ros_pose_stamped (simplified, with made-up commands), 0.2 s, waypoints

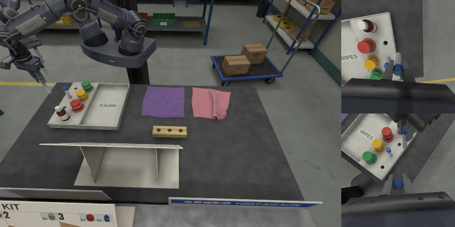R 451 -187 223, 24 43 -87, 87 -50 -1, 21. L 546 -87 201, 0 1 -100, 12 -99 -1, 20. Base. Camera 905 767 747, -59 -24 -77, -38 92 1
right_pose: {position: {x: 0.4515, y: -0.1872, z: 0.2232}, orientation: {x: -0.836, y: -0.484, z: -0.220, w: 0.132}}
right_gripper: {position: 0.0205}
left_pose: {position: {x: 0.5464, y: -0.0865, z: 0.2006}, orientation: {x: -0.998, y: -0.059, z: 0.000, w: 0.003}}
left_gripper: {position: 0.0205}
base: {forward: 0.0000, left: 0.0000, turn_left: 0.000}

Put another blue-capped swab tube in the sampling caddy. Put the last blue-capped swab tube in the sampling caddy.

right_pose: {position: {x: 0.4336, y: -0.1624, z: 0.1874}, orientation: {x: -0.798, y: -0.545, z: -0.210, w: 0.149}}
right_gripper: {position: 0.0170}
left_pose: {position: {x: 0.5534, y: -0.0549, z: 0.1798}, orientation: {x: -1.000, y: 0.011, z: 0.000, w: 0.003}}
left_gripper: {position: 0.0168}
base: {forward: -0.0001, left: 0.0001, turn_left: 0.000}
